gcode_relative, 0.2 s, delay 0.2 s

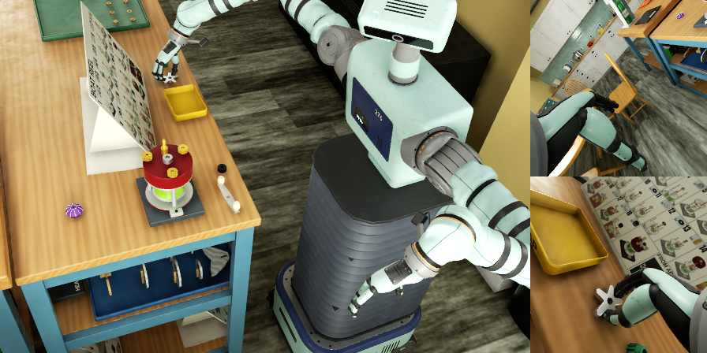R 445 -603 12, 0 0 -100, 95 31 0, 27, tips 13 20 104, 19 59 105, 6 61 105. L 356 447 249, 0 0 -100, -100 0 0, 81, tips 13 10 103, 18 -89 104, 3 -90 105. Base. Camera 841 877 1188, -32 -61 -73, -92 39 8

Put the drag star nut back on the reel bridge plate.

T1 G91 G1 X-0.5 Y0.0 Z2.6 A0.0 B0.0 C0.0 S11.1
T1 M100 (thumb) 0.0 1.3 -0.1
T1 M100 (index) -0.1 -1.2 -0.1
T1 M100 (middle) 0.6 -2.6 -1.3
